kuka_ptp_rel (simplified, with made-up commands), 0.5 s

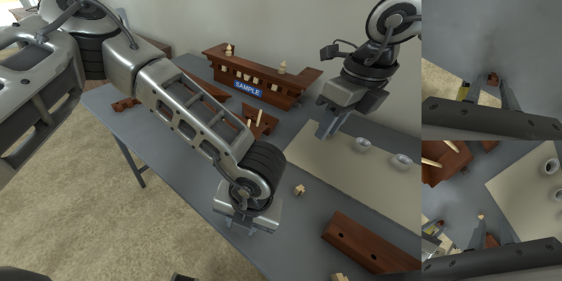R joints 112 40 -107 100 -74 85 16, 449 -169 963, 0 0 -100, 64 -76 0, 24. L joints 100 6 -114 119 -93 65 102, 269 -16 817, 0 0 -100, -16 -99 0, 35. Torso joints 352. Base. Head 12 46. Camera 119 17 1227, 68 14 -72, 21 -98 0

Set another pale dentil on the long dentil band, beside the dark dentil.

R: PTP_REL {A1 -0.15, A2 0.01, A3 -0.07, A4 0.36, A5 -0.18, A6 -0.25, A7 0.33}
L: PTP_REL {A1 0.16, A2 0.12, A3 0.23, A4 0.12, A5 0.25, A6 0.17, A7 -0.07}
L: GRIP(0.0)
